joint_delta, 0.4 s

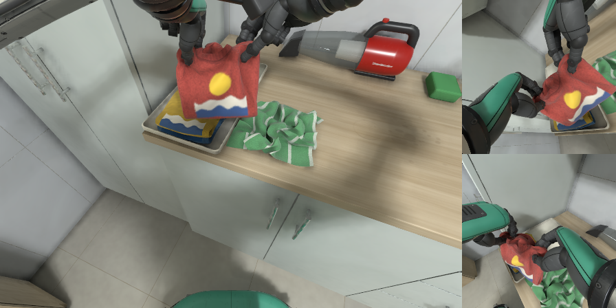R joints 112 51 -96 108 95 -46 58, 517 -21 1085, -16 54 -82, 97 23 -4, 4, tips 17 40 123, 23 59 125, 7 58 125, -10 43 56, -22 41 51. L joints 90 36 -67 118 44 -99 56, 515 81 1081, 20 19 -96, -97 16 -17, 1, tips 16 -40 123, 24 -57 126, 7 -56 124, -10 -43 56, -22 -41 51. Torso joints 249. Base. Head 0 46. Camera 134 6 1293, 60 0 -80, 0 -100 1

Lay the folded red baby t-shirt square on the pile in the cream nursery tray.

R500498500499499501502496t501519492i499491497m499491496r500500500l501499501 L500502500500500501499499t501481492i497512495m499508496r499500500l501501501 B500499499
